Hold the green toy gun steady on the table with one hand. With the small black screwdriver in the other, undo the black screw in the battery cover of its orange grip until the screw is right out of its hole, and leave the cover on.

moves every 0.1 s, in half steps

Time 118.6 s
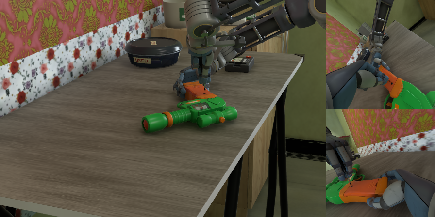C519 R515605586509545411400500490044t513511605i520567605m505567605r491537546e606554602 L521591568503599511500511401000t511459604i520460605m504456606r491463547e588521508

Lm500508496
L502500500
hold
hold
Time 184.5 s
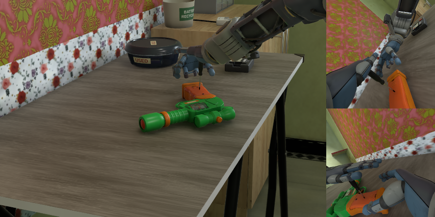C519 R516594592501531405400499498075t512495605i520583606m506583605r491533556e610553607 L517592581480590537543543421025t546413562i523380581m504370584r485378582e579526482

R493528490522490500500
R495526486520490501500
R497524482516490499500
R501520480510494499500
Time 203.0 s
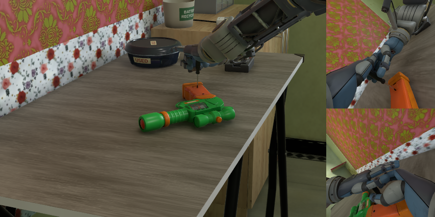C519 R517585583489510401401500511022t513522605i520556605m506556605r491534556e618544612 L515592584480591537544542421025t547413562i522380581m504371586r485379582e582523492

Rt500505499i500498499m500497499r500500499
Rt500501500i500499500m500499500 Lt499500500
Rt500505499i500497500m500496499
Rt501509497i499495499m500495498r500500497 Lt501500500
Rt499500500i500501500m500499500r500500501
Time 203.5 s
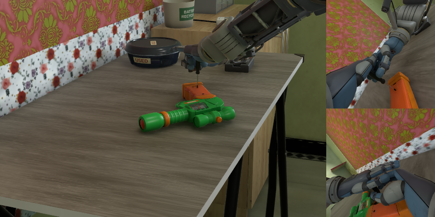C519 R517585583489510401401500511014t513527604i520554605m506553604r491534555e618544612 L515592584480591537544542421025t546413562i522380581m504371586r485379582e582523492

Rt499498501i500501500m500502501r500500501
Rt499496502
Rt500498501
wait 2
Rt500506500i500496501m500495500
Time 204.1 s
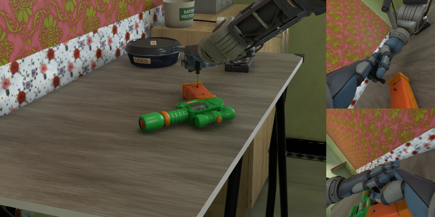C519 R517585583489510401401500511018t512524605i520555605m506555605r491534555e618544612 L515592584480591537544542421025t547413562i522380581m504371586r485379582e582523492

hold
Rt500506500i500495500m500495500
Rt500501500i500493500m500494500
Ri500493499m500499499
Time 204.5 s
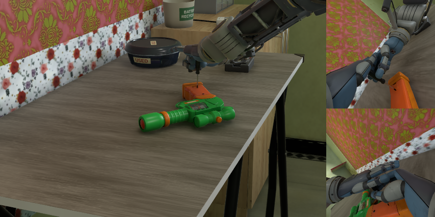C519 R517585583489510401401500511010t512528605i520550606m506550606r491534555e618544612 L515592584480591537544542421025t547413562i522380581m504371586r485379582e582523492

Rt500505499i500498499m500498499
Rt501512497i499497498m499497498r500500499
Rt502517494i498495497m499494497r500500497
Rt502517494i498493497m499493497
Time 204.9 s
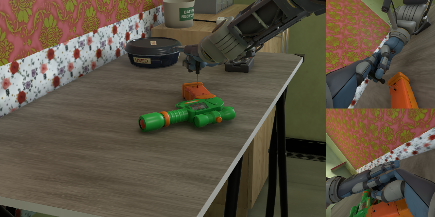C519 R517585583489510401401500511009t512528605i520549606m505550605r491534555e618544612 L515592584480591537544542421025t547413562i522380581m504371586r485379582e582523492

Ri499492497m500492497
Rr500500498 Lt499500500
Rr500500498
Rr500500498 Lt499500500
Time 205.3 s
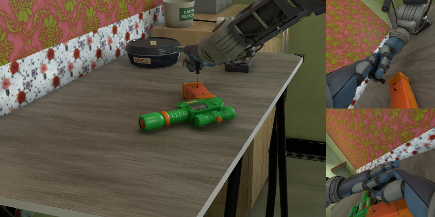C519 R517585583489510401401500511007t513529605i521549605m506549605r491534551e618544612 L515592584480591537544542421025t546413562i522380581m504371586r485379582e582523492

hold
Rr500500498 L500504500
L500500500
hold
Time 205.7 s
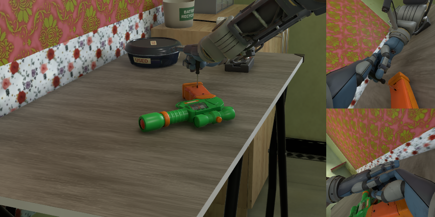C519 R517585583489510401401500511007t513529605i521549605m506549605r491534549e618544612 L515592584480591537544542421025t546413562i522380581m504371586r485379582e582523492

Rr500501498
hold
hold
L500498498
Rr500501499 L502494498
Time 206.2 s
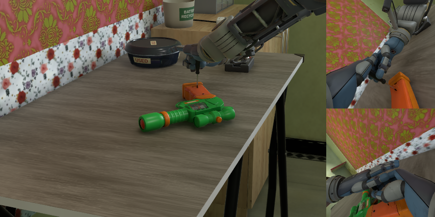C519 R517585583489510401401500511007t513529605i521549605m506549606r491535548e618544612 L515591584480591537544542421025t546413562i522380581m504371586r485379582e582522492

L506494502
L510496503
hold
hold
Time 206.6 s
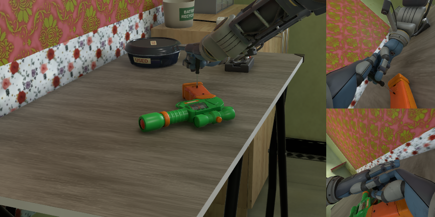C519 R517585583489510401401500511007t513529605i521549605m506549606r491536547e618544612 L516591585480591537544542421025t546413562i522380581m504371586r485379582e582522491

L502498500
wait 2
R502496500502500498500
R502494500506500496500
R502496498510500493500
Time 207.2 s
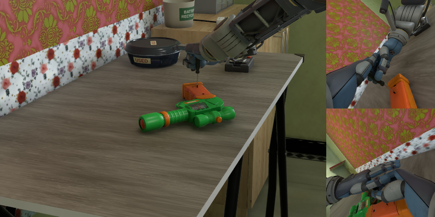C519 R517585583489513402401502511007t513529605i521549605m506550606r491536547e618542612 L516591585480591537544542421025t546413562i522380581m504371586r485379582e582522491

R502496498508500493500
R502496500504500498500 L502500500
L502504500
L502508498
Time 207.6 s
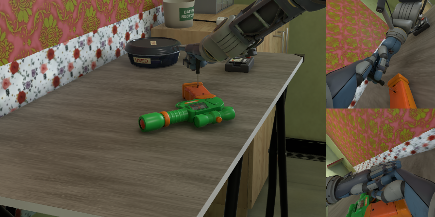C519 R518585584489516402401504512007t512529605i521549605m506550606r491536547e618540611 L516592585480591537544542421025t546413562i522380581m504371586r485379582e582523491

L502510498
R500496498 L502510498i500500501
hold
hold
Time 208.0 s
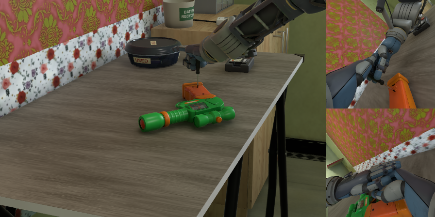C519 R517585583489516402401504511007t512529605i520549605m506549606r491536547e618540611 L516592585480591537544542421026t546413562i522378580m504371586r485379582e581524490

Li500502502
Rt502512496i498495498m499494497 Li500503503
Rt501504499i499498499m500498499
Rt500499500i500501500m500501500 Li501501501
Rt500497500i501503500m500504500
Rt500496500i501505500m500505500
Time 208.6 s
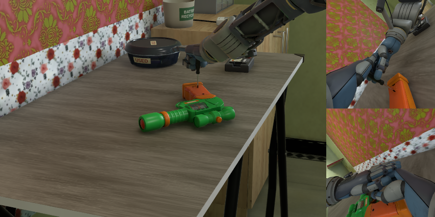C519 R517585583489516402401503512011t512527605i520550605m506551606r491536547e618540611 L516592585480591537544542421025t546413562i522379581m504371586r485379582e581524490

Rt501489499i501513500m500511500r500499504
Rt501491499i500514500m500509500r500498505 Li501502502
Rt500494500i500513500r500498507
Ri499508499m499502500
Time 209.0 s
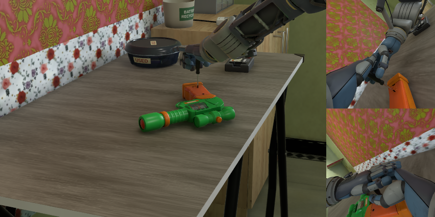C519 R517585583489516402401503512032t513518604i521563605m506561605r492534551e618540611 L516592585480591537544542421025t546413562i522379581m504371586r485379582e581524490

Ri499504499r500500504 Li502502502
Rt500501500
Ri499499501 Li502502503
Ri499498501 Li502503503
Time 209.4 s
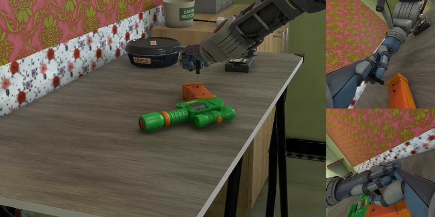C519 R517585583489516402401503512033t512518605i519566605m505561606r491534555e618540611 L516592585480591537544542421025t546413562i522379580m504371586r485379582e581524490

Ri499497501 Li502502503
R502498502t500498500i500499500m500502500 Li502503503
R503498512
R504500524 Li502502502
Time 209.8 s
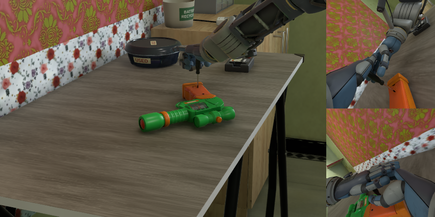C519 R518585585489516402401503512034t512517605i519564605m505563606r491534555e618541611 L516592585480591537544542421025t546413562i523379581m504371586r485379582e581524490

R504502532i501501500 Li501502503
R506502534t500499500
R506502532 Li500503503
R504502530t500494500i501506500m500506500 Li499504504
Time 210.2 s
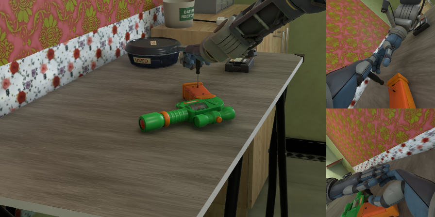C519 R518586591489516402401503512035t512516605i520565605m505563606r491534555e618543612 L516592585480591537544542421025t546413562i524380582m504371586r485379582e581524490

R500502526t500482500i500520500m500517500 Li499504504
R498504522502498500500t500479500i500526498m500520500 Li499501500
R493508519508494499500i500515499 Li499497497
R489510517514490501500i500503499
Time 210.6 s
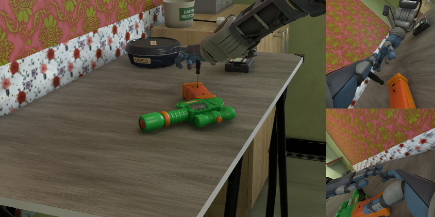C519 R517588597492520402400503509077t512495605i520588605m505583606r491534555e616548611 L516592585480591537544542421024t546413562i523381583m504371586r485379582e581524490

R489514509516490503500i500497501
R492518497516488503500i500498501 Li500499499
R493522486518488503500
R493526480518488503500i500499500
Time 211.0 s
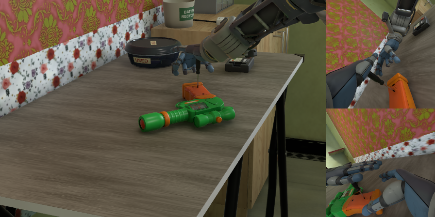C519 R515593597500533406400501500078t512494605i520585606m505584606r491534555e610554607 L516592585480591537544542421025t546413562i523379581m504371586r485379582e581524490

R494526476516488501500
R496526476514490501500
R500522476514492503500
R500520476512492501500
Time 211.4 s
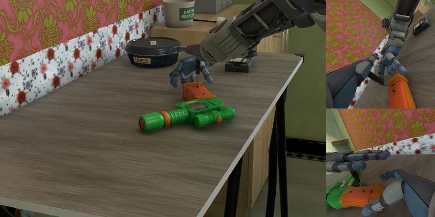C519 R514599592507543410400500492077t512494605i520584605m505584606r491534555e606556603 L516592585480591537544542421025t546413562i523379581m504371586r485379582e581524490

R500518478508494501500 L500508500
R503518480
R503512482
R503510486
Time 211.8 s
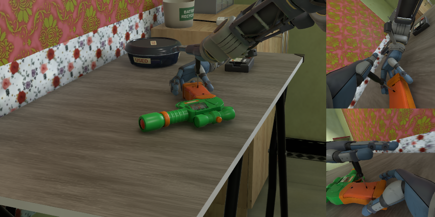C519 R514603588508545411400500490077t512494605i520584605m505584606r491534555e606556602 L516592585480591537544542421025t546413562i523379581m504371586r485379582e581524490

R503508488
R503506490t500505500i500494500m500495500
Rt500511500i500488500m500489500
Rt500511500i500488500m500489500
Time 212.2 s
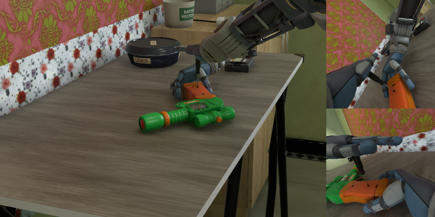C519 R515605586508545411400500490063t512501605i520576605m505577606r491534555e606555602 L516592585480591537544542421025t546413562i523379581m504371586r485379582e581524490

R504498500t500509500i500489500m500489500
Rt500510500m500490500
R504498500t500509500i500495500m500495500
Rt500502500i500495500m500495500
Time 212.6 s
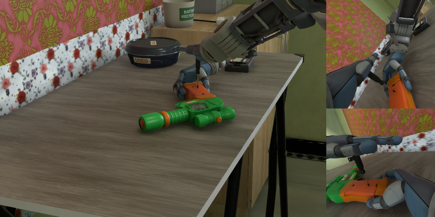C519 R515605586508545411400500490046t512509605i520568605m505568606r491534555e606555603 L516592585480591537544542421025t546413562i523379581m504371586r485379582e581524490

Rt500503500i500497500m500497499
Rt501513498i499493499m500492497r500500498
Rt502524495i499490498m500488496
Rt502524495i499489498r500500497
Rt502526494i499486497m500485496
R502496500500500500500i499486498r500500498
Rt502525495r500500498
